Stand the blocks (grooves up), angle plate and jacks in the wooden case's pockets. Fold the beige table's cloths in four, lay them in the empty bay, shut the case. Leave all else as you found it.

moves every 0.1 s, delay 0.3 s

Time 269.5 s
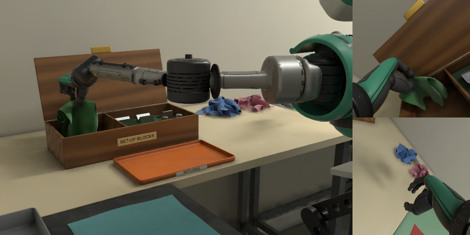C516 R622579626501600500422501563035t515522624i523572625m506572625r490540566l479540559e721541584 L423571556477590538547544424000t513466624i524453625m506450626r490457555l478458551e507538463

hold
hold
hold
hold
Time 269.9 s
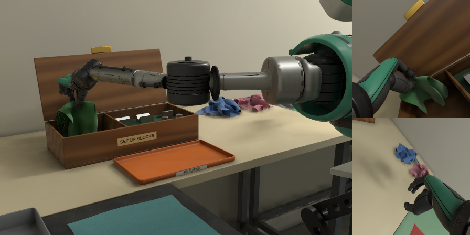C516 R622579626501600500422501563035t515522624i523572625m506572625r490540566l479540559e721541584 L422572556476588541546547425000t513466624i524453625m506450626r490457555l478458551e507539463

hold
hold
hold
L501498499499500500500
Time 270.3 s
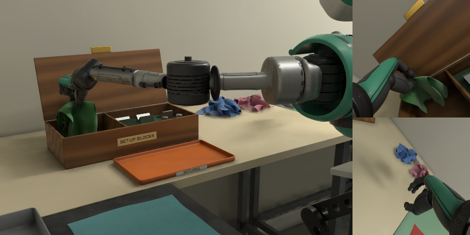C516 R622579626501600500422501563035t515522624i523572625m506572625r490540566l479540559e721541584 L423572557476588540546547425000t513466624i524453625m506450626r490457555l478458551e507539463

L502497498498500499500
L503493496497500498500
L504490494496500497500
L506486491493500496500
L508483489491500494500
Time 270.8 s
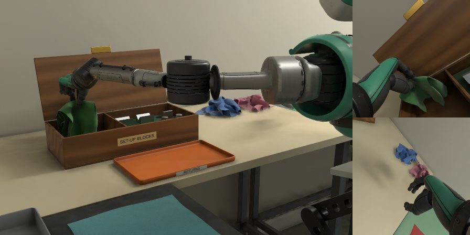C516 R622579626501600500422501563035t515522624i523572625m506572625r490540566l479540559e721541584 L423571556476589539546545424000t513466624i524453625m506450626r490457555l478458551e507538463

L509480486491500494500
L510479484490500494500
L511477481490500494500
Re500501500 L513475480491500494500e502485495
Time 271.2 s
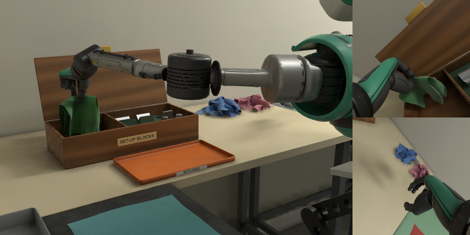C516 R622579626501600500422501563035t515522624i523572625m506572625r490540566l479540559e721541584 L426566552482594530549535420000t513466624i524453625m506450626r490457555l478458551e508535462

L514475478492501494500
L515475478492501495500
L516478476493500495500
L517482474494500496500
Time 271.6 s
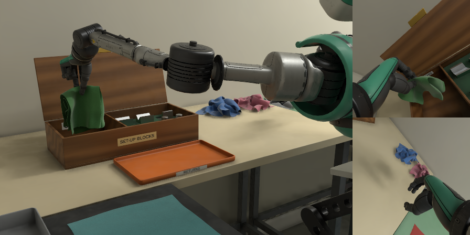C516 R622579626501600500422501563035t515522624i523572625m506572625r490540566l479540559e721541584 L430557544489598518551521417000t513466624i524453625m506450626r490457555l478458551e508530460

L518488472495500496500
L518492470495501497500
L519496469496501497500
L520498469496501498500
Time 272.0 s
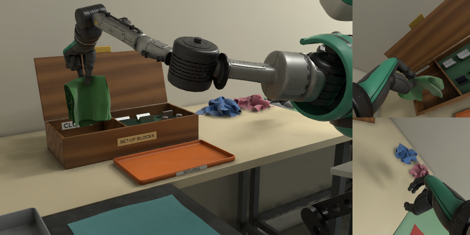C516 R622579626501600500422501563035t515522624i523572625m506572625r490540566l479540559e721541584 L437549533495599509552510415000t513466624i524453625m506450626r490457555l478458551e509528455

L519502469497500498500
L518505472497500498500
L515512476
L511518482498500498500
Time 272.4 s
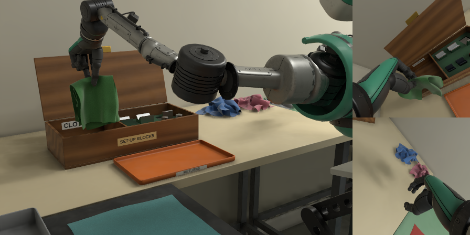C516 R622579626501600500422501563035t515522624i523572625m506572625r490540566l479540559e721541584 L445547521498600503552504415000t513466624i524453625m506450626r490457555l478458551e512531445

L507526488
L505531493
L501533499
L498532504
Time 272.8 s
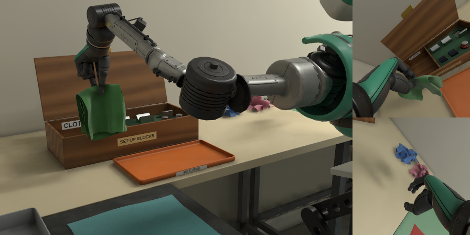C516 R622579626501600500422501563035t515522624i523572625m506572625r490540566l479540559e721541584 L450553512500600501553501415000t513466624i524453625m506450626r490457555l478458551e515536435

L493528511
L490524516
L487519521
L486515523
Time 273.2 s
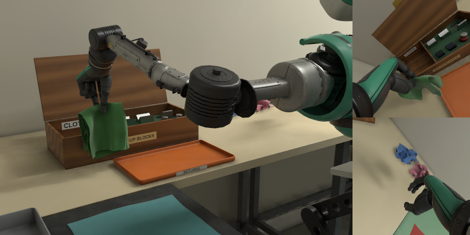C516 R622579626501600500422501563035t515522624i523572625m506572625r490540566l479540559e721541584 L450566512500600501552500415000t513466624i524453625m506450626r490457555l478458551e517539432

L487511521
L490508516
L493505511
L496502507
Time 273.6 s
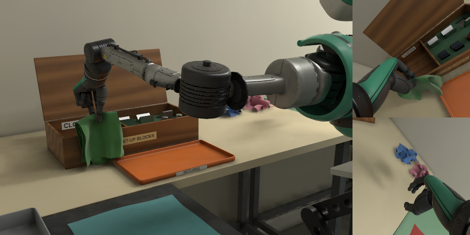C516 R622579626501600500422501563035t515522624i523572625m506572625r490540566l479540559e721541584 L445573520501600500552500415000t513466624i524453625m506450626r490457555l478458551e514537438

L498501503500500501500
hold
hold
hold
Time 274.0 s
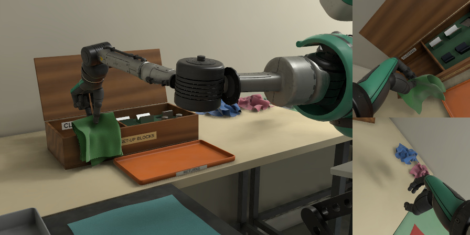C516 R622579626501600500422501563035t515522624i523572625m506572625r490540566l479540559e721541584 L442575524501600501552500415000t513466624i524453625m506450626r490457555l478458551e512536443

hold
hold
hold
hold
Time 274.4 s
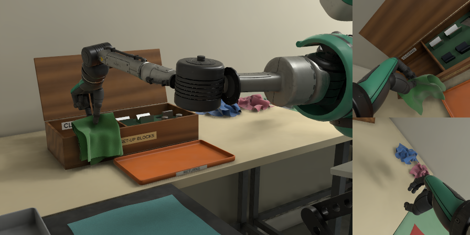C516 R622579626501600500422501563035t515522624i523572625m506572625r490540566l479540559e721541584 L442576524500600500552500415000t513466624i524453625m506450626r490457555l478458551e512536443

hold
hold
hold
hold
